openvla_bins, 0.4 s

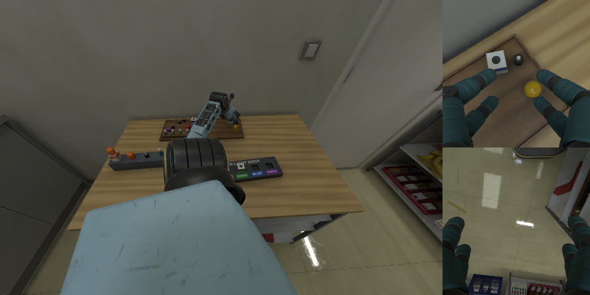R 396 349 146, 0 68 73, -27 -71 65, 112, tips 19 -66 131, 19 66 131, -19 66 131, -19 -66 131. L 59 -178 869, 32 16 93, 85 40 -36, 44, tips 19 30 131, 19 -30 131, -19 -30 131, -19 30 131. Base. Head 74 47. Camera 618, 0 -68 -74

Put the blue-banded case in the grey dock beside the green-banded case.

128 128 128 128 128 128 255 128 128 128 128 128 128 128 128 128 128 128 128 131 106 168 132 110 103 100 128 128 128 128 128 128 128 128 128 128 128 128 128 128 128 128 128
